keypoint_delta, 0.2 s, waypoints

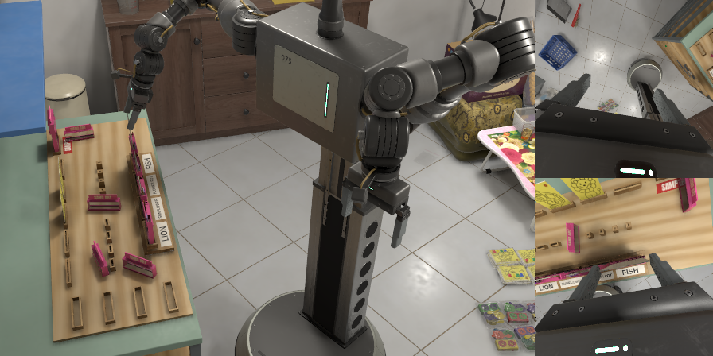R -428 1215 1826, -38 92 -9, -27 -1 96, 86. L 218 867 945, 0 100 0, -70 0 71, 110. Base. Camera 1439, 1 62 78, 100 -2 0

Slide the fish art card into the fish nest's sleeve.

R500538500499500504501500496 L499500500 B500500500
